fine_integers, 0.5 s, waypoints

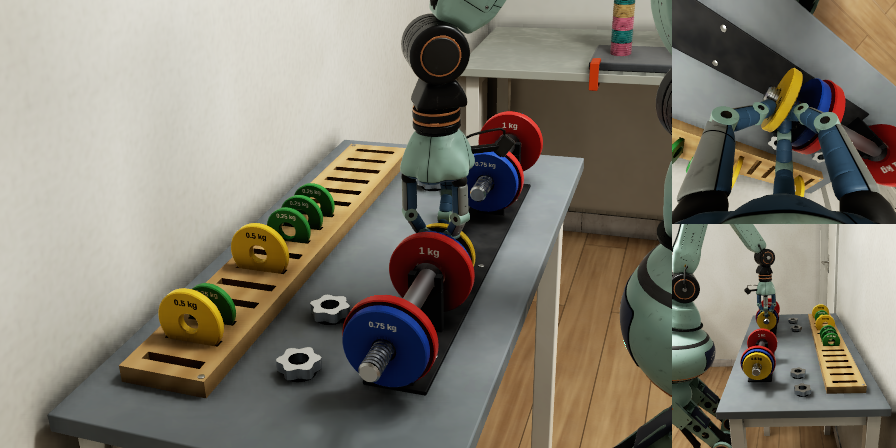R 291 119 110, -1 -1 -100, -1 100 -1, 4, tips 0 -18 146, 4 4 145, -5 3 146. Base. Camera 0 1163 635, 35 -84 -42, -93 -36 -6
29060,11916,11003,110,-31329,137,405,0,-1816,14594,445,367,14529,-515,336,14613,0,0,0

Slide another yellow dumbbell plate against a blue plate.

29060,11916,11003,115,-31329,110,287,0,-1019,14294,-560,-236,13927,381,-268,14014,53,-5,0
